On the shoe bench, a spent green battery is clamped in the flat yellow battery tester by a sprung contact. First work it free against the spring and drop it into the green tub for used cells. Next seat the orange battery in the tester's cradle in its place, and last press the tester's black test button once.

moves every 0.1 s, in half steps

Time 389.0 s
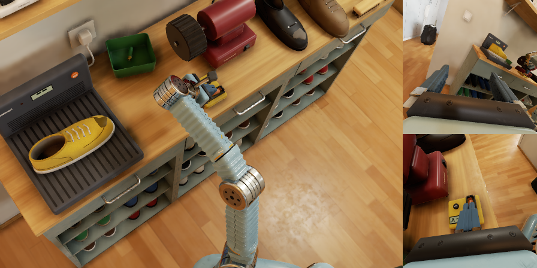C566 R536811426556569545556508418000e553797344 L434814215455507589584469545094e538795176

hold
R503498500
R504502501
R504506501
R506510500
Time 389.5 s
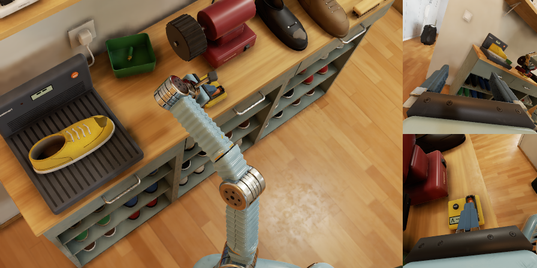C566 R537811427556569545556508418000e553797343 L434814215455507589584469545094e538795176

R506510500
R504512501
R504510501
R504508501
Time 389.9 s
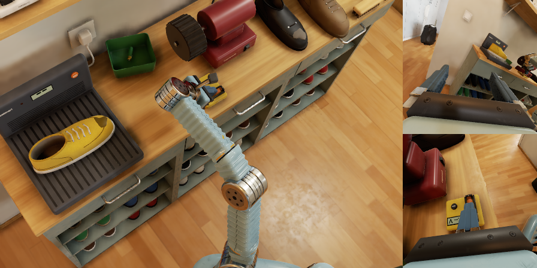C566 R537814427556569545556508418000e555797343 L434814215455507589584468545094e538795176

hold
hold
hold
R500488513500486497500
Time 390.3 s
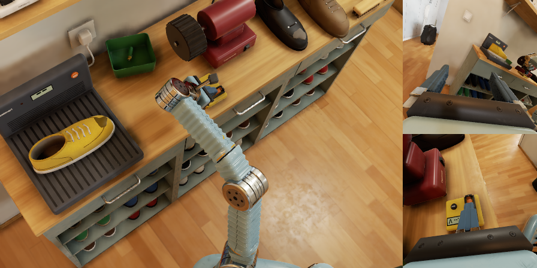C566 R537814427556569546556509418000e555797343 L434814215455507589584468545094e538795176

R498476527500474494500
R498476543499466492500
R495488549499464489500
R494500550499462489500
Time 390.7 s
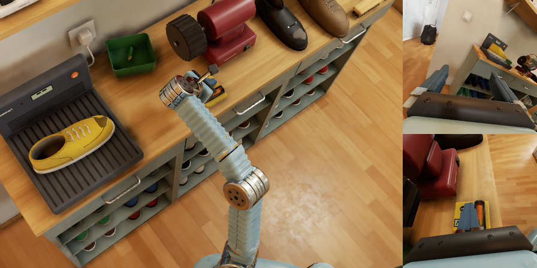C566 R536811434550567556572504431000e556797343 L434814215455507589584468545094e538795176

R495508546499464492500
R497516531500472494500
R499522517501482496500
R499520504501490498500
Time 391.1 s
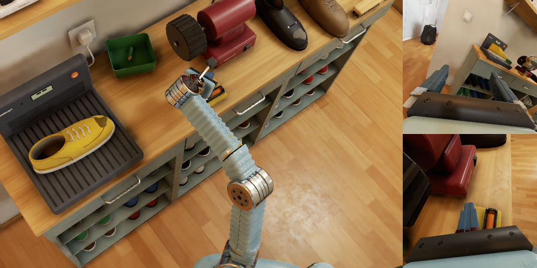C566 R536814441542565564584500445000e559797343 L434814215455507589584469545094e538795176

R500512500
R501508498
R501506498
R503504500
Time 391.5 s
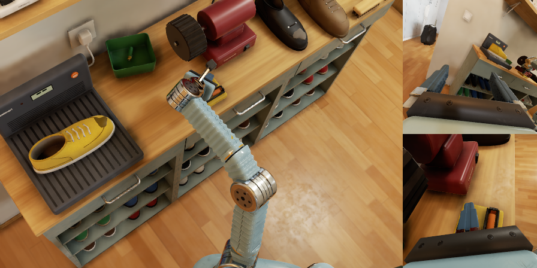C566 R535817441540564565585500448000e561796342 L434814215455507589584468545094e538795176

hold
hold
R501482498500500500510
R505460491500500500531
R514448465
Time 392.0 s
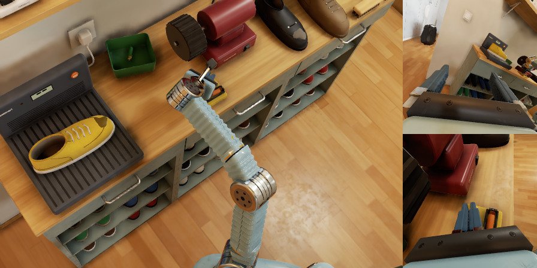C566 R535814441540564566585500448013e560796342 L434814215455507589584468545094e538795176

R523450436500500500540
R531460414500502500528
R535468404499502502538
R537472400
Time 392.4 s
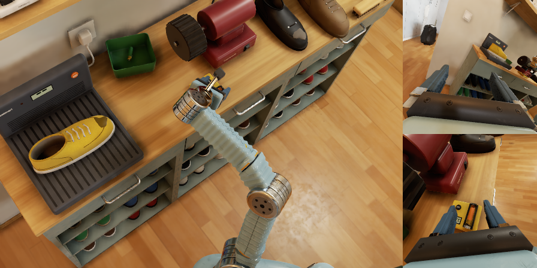C566 R540806428540564566585500448062e573795337 L434814215455507589584468545094e538795176

R537474408
R525482437
hold
hold
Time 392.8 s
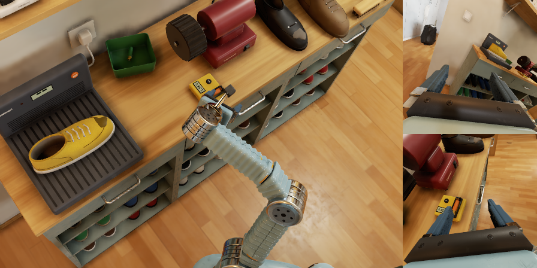C566 R545802413540564566585501448080e582796333 L434814215455507589584468545094e538795176

R503498500498500499500
hold
hold
hold
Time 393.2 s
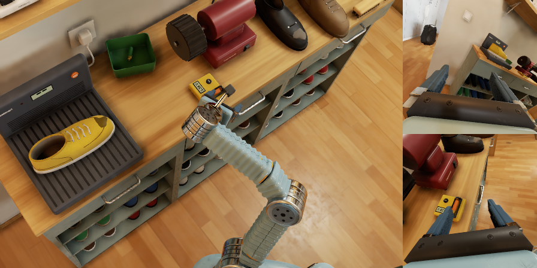C566 R545802413540564565585500448080e582796333 L434814215455507589584468545094e538795176

hold
hold
hold
hold
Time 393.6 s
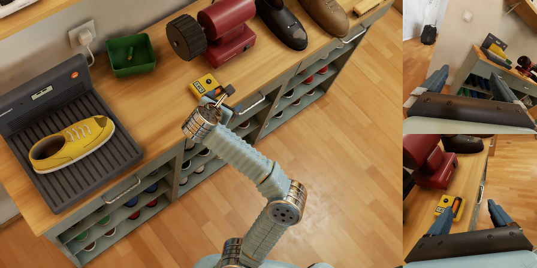C566 R545802413540564565585500448080e582796333 L434814215455507589584468545094e538795176

done
